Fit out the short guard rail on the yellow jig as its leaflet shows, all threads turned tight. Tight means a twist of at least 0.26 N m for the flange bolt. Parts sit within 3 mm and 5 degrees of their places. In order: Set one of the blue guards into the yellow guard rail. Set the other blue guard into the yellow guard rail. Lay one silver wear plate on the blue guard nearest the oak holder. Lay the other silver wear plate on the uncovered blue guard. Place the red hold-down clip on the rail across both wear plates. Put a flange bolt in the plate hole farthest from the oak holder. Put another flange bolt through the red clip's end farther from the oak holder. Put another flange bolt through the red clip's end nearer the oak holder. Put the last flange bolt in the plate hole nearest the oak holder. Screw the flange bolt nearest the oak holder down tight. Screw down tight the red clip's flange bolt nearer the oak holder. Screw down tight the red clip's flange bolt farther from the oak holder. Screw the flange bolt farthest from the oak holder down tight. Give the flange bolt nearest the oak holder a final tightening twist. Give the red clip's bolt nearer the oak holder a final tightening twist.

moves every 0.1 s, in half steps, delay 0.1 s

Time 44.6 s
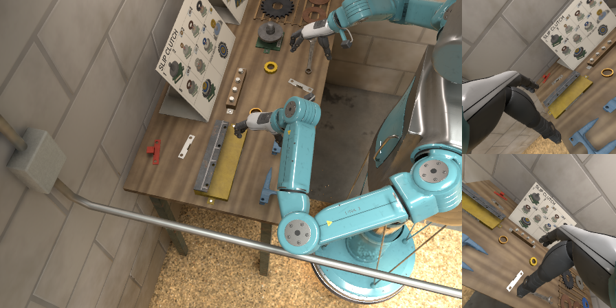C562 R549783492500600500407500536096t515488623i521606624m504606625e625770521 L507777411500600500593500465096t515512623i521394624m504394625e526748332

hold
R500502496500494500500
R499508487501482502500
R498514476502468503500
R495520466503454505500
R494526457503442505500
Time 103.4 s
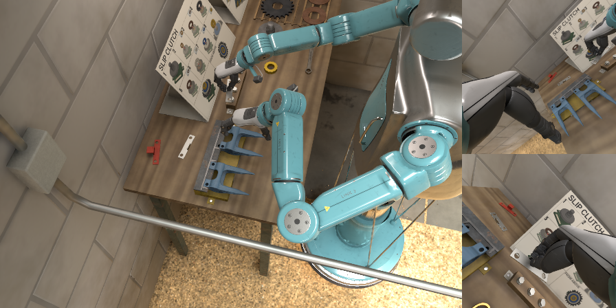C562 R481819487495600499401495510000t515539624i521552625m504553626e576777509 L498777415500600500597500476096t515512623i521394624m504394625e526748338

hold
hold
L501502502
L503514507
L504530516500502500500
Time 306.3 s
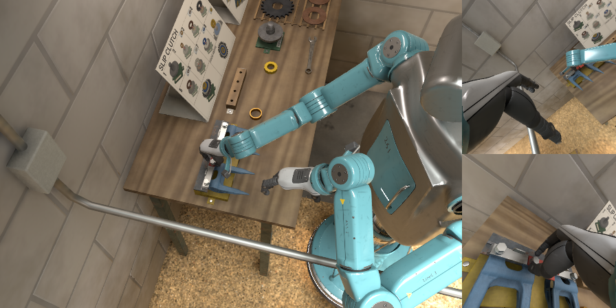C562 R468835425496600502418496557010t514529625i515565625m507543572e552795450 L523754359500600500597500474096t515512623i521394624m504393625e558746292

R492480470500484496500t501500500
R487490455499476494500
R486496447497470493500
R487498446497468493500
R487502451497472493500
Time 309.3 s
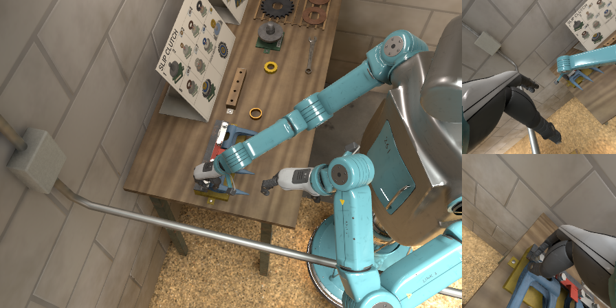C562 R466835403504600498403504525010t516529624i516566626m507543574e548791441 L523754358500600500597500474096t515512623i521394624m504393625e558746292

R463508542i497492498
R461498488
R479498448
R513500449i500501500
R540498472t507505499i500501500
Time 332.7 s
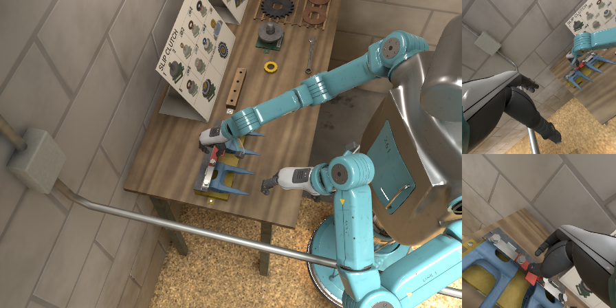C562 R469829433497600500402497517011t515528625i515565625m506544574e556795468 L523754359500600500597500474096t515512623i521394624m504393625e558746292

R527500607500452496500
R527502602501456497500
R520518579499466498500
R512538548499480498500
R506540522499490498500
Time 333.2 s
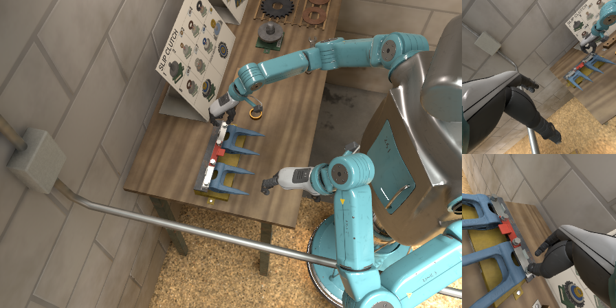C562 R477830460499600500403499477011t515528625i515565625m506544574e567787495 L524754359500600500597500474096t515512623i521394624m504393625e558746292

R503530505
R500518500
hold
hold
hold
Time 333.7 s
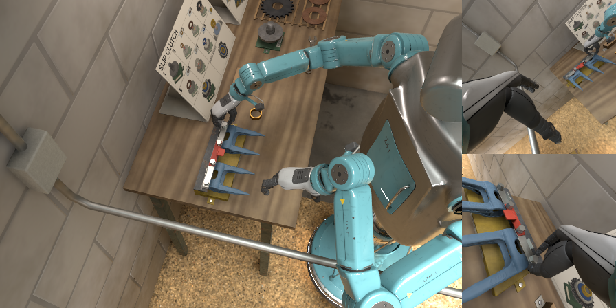C562 R478837463500600500404500472011t515528625i515565625m506544574e568788495 L524754359500600500597500474096t515512623i521394624m504393625e558746292

R502500499500498504500t500504500i500496500
R502500499499498507500t500505500
R502500499498498505500t500505500i500495500
Rt500506500i501495500
Rt500505500i500499500
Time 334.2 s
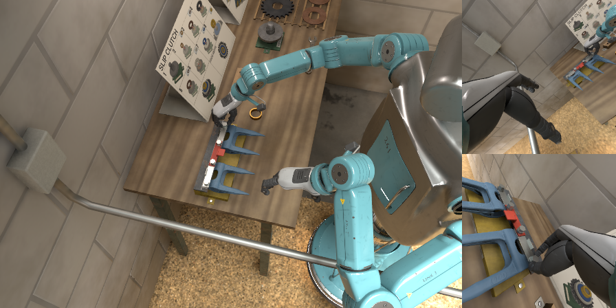C562 R478837462497600499404497471006t515532625i515562626m506544574e570788496 L524754359500600500597500474096t515512623i521394624m504393625e558746292

Rt501506498i501494498
Rt502517493i503483493m500500497
Rt504527488i505473488
Rt502519493i503481493m500500497
Rt502513496i502487496m500500497
Rm500500497
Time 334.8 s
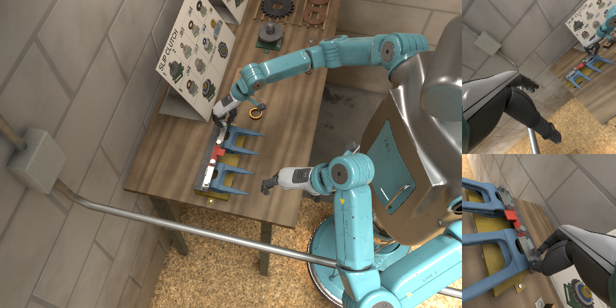C562 R478837462497600499404496471001t515535624i516559625m507544571e570788496 L523754359500600500597500474096t515512623i521394624m504393625e558746292

Rm500500497
Rm500500497
hold
Rm500500497
hold
Rm500500497
hold
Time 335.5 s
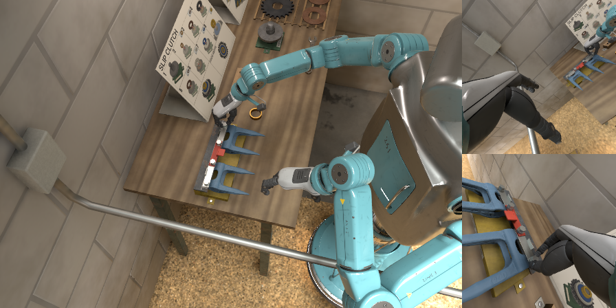C562 R478837462497600499404496471002t515535624i516559625m507544565e570788496 L523754359500600500597500474096t515512623i521394624m504393625e558746292

hold
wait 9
R500500500500516500500
R500500500500530500500
R500500500500536500500t503515495i503485495m500501499
R500500500500538500500t503513496i502487495
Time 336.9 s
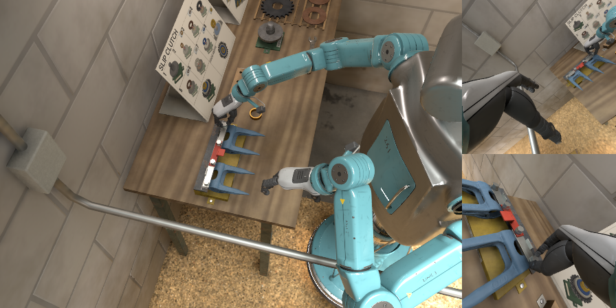C562 R478837462496600499402496481002t514535624i516559625m507544564e571790494 L524754359500600500597500474096t515512623i521394624m504393625e558746292

R500500500500534500500
R500500500500530500500t505513496i501487495
R500500500502526499500t506515495i502486495
R500500500502522499500t507518493i502483493
R501500502500520500500t508521492i503480492
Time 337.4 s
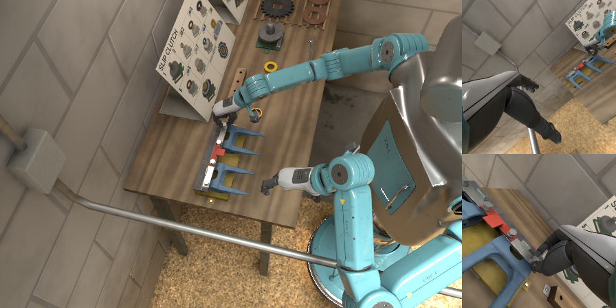C562 R478837462497600500401497511002t511535624i516559625m507545563e571795488 L523754359500600500597500474096t515512623i521394624m504393625e558746292

R501500502500522500500t509524490i503477490
R501500502500522500500t511527489i505475489
R500500500500520500500t511529487i502473486
R500500500500520500500t511523491i500479490
R502500504502522499500t514524490e493504486
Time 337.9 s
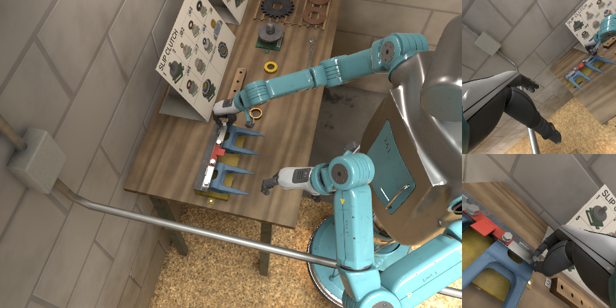C562 R478837462496600500405496530001t509536623i517558625m507545563e570798483 L523754359500600500597500474096t515512623i521394624m504393625e558746292

R502500504502522499500t515527488i504477489
R504500503502522499500t516530486i505474487
R504500503500518500500t517530486
R500498496498510501500i505475488
R497498490500506500500t511528487
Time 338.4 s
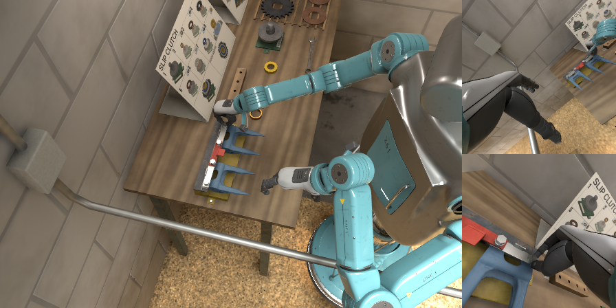C562 R478837464497600502412496547000t513537623i516557624m507545563e569799479 L524754359500600500596500474096t515512623i521394624m504393625e558746293

R495498489500506500500
R496498491498506501500
R496498491498506501500
R495498489498512501500
R495498489498516501500
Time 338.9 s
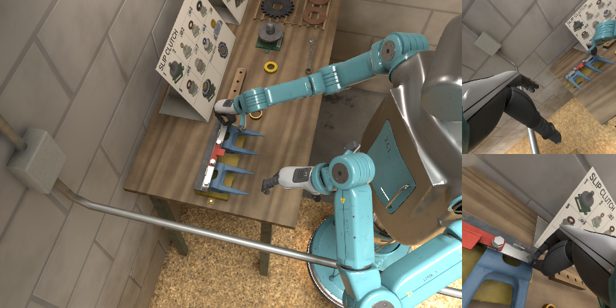C562 R479837464497600503415497553000t513538623i516557624m507545563e568799477 L524754359500600500597500474096t515512623i521394624m504393625e558746292

R495498489498518501500
R495498489498520501500
R495498489500520500500t513526488
R495498489500518500500
R494498487499512503500
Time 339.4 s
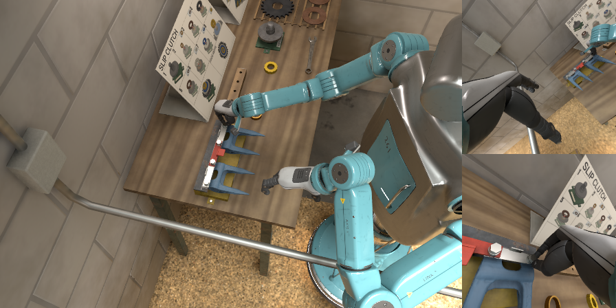C562 R479837464498600503427497568000t512540622i516555624m507545563e566800472 L524754359500600500597500474096t515512623i521394624m504393625e558746292

Rt505523489i504477488
hold
hold
R499500498500500500500i504476488
hold
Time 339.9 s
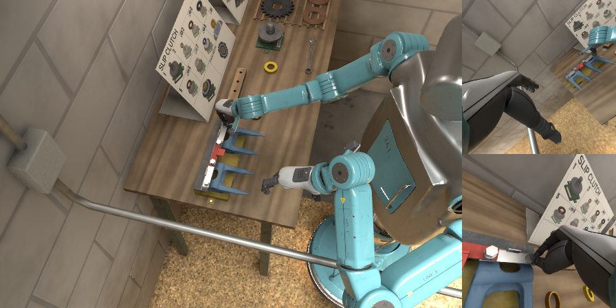C562 R479838465498600504431496573000t511547620i518553624m507545563e565801470 L524754359500600500597500474096t515512623i521394624m504393625e558746292

Ri504476487
Rt507519491
hold
R500500500500500500500t508520491
hold
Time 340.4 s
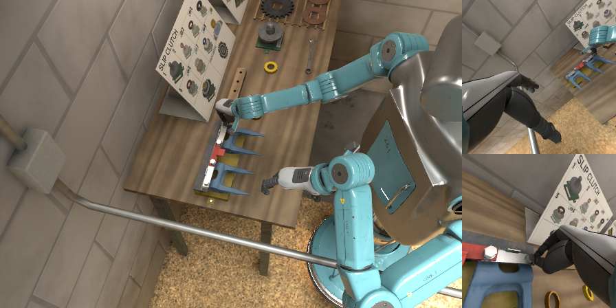C562 R479837465498600504432495573000t510547620i517551624m507545563e565801471 L524754359500600500597500474096t515512623i521394624m504393625e558746292

Rt508519490
Ri505478487
Rt507518489i505479488
Rt506509494i504487494m500500502
Rt505492500i501504500m500499506
Rt503479504i498516503m499499508
Rt501477505i493520504
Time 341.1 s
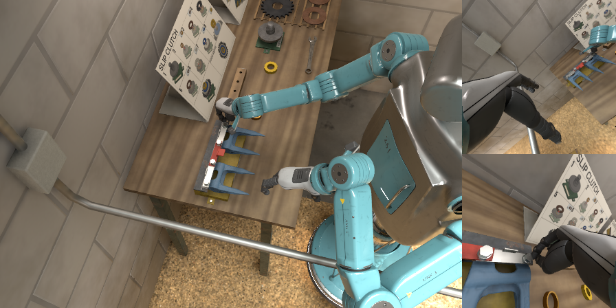C562 R480838467498600505432495574000t513550617i525548622m507545565e566801471 L524754359500600500597500474096t515512623i521394624m504393625e558746293

Rt501484504i496514503m500500506
R499500498500498500500t501494502i498504501m500499504
R497500493496484500500t501496502i498499499
R494500483496472500500t501496502i498498499m500500501
R496502487497460499500t502496502
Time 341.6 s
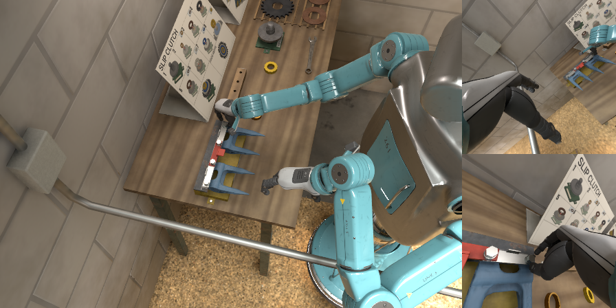C562 R479837464498600503428496570009t514531623i517567626m506543574e566800472 L524754359500600500597500474096t515512623i521394624m504393625e558746292

R497502495499448498500t502497502
R501504502499436498500t502497502
R502504504499426498500
R502504504501424497500
R502506504501428497500t497496501
